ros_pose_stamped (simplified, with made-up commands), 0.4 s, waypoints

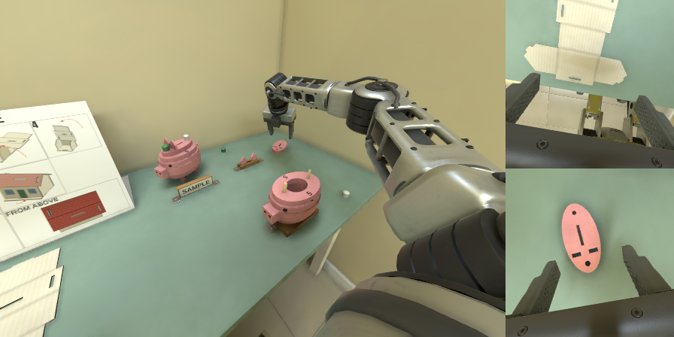R 579 -519 88, 18 -37 -91, -89 -45 0, 73. L 320 211 242, 0 0 -100, 0 -100 0, 110. Base. Head -35 35. Camera 112 -51 368, 67 -47 -57, -57 -82 0
right_pose: {position: {x: 0.5791, y: -0.5194, z: 0.0884}, orientation: {x: 0.831, y: -0.513, z: 0.180, w: 0.114}}
right_gripper: {position: 0.0733}
left_pose: {position: {x: 0.3204, y: 0.2109, z: 0.2423}, orientation: {x: 1.000, y: 0.001, z: 0.000, w: 0.000}}
left_gripper: {position: 0.1100}
base: {forward: 0.0000, left: 0.0000, turn_left: 0.000}
head: {pan: -0.610, tilt: 0.609}

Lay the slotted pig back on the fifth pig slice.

right_pose: {position: {x: 0.6079, y: -0.5425, z: 0.0786}, orientation: {x: 0.840, y: -0.486, z: 0.210, w: 0.119}}
right_gripper: {position: 0.0763}
left_pose: {position: {x: 0.3207, y: 0.2109, z: 0.2421}, orientation: {x: 1.000, y: 0.001, z: 0.000, w: 0.000}}
base: {forward: -0.0001, left: 0.0000, turn_left: 0.000}
head: {pan: -0.609, tilt: 0.609}
